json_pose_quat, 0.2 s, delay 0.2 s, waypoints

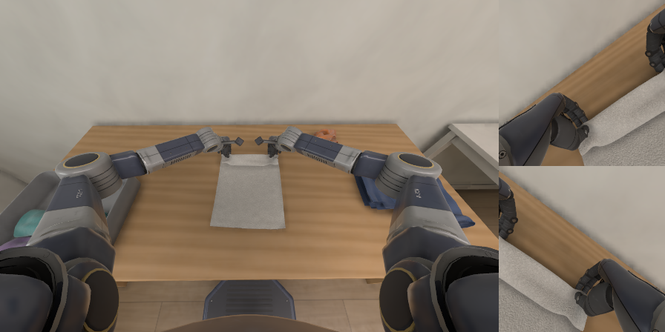R 638 -102 838, 1 9 -100, 100 5 2, 1, tips 15 41 122, 20 57 125, 4 57 124, -13 53 122, -28 55 110. L 636 101 838, 1 -9 -100, -100 5 -2, 2, tips 16 -42 122, 21 -59 124, 4 -59 125, -12 -56 121, -28 -57 109. Base. Head 0 52. Camera 111 0 1423, 62 0 -79, 0 -100 0
{"right": {"position": [0.638, -0.102, 0.838], "rotation": [0.026, -0.690, -0.723, -0.036], "gripper": 0.001, "thumb": [0.015, 0.041, 0.122], "index": [0.020, 0.057, 0.125], "middle": [0.004, 0.057, 0.124], "ring": [-0.013, 0.053, 0.122], "little": [-0.028, 0.055, 0.110]}, "left": {"position": [0.636, 0.101, 0.838], "rotation": [0.026, 0.688, -0.724, 0.037], "gripper": 0.002, "thumb": [0.016, -0.042, 0.122], "index": [0.021, -0.059, 0.124], "middle": [0.004, -0.059, 0.125], "ring": [-0.012, -0.056, 0.121], "little": [-0.028, -0.057, 0.109]}, "base": [0.000, 0.000, 0.000], "head": [-0.002, 0.902]}

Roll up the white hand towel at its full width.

{"right": {"position": [0.622, -0.102, 0.853], "rotation": [-0.081, -0.685, -0.709, -0.148], "gripper": 0.000, "thumb": [0.016, 0.050, 0.118], "index": [0.020, 0.048, 0.122], "middle": [0.004, 0.055, 0.123]}, "left": {"position": [0.620, 0.100, 0.853], "rotation": [-0.079, 0.686, -0.708, 0.147], "gripper": 0.000, "thumb": [0.017, -0.049, 0.119], "index": [0.021, -0.052, 0.122], "middle": [0.005, -0.056, 0.123]}, "head": [0.000, 0.902]}
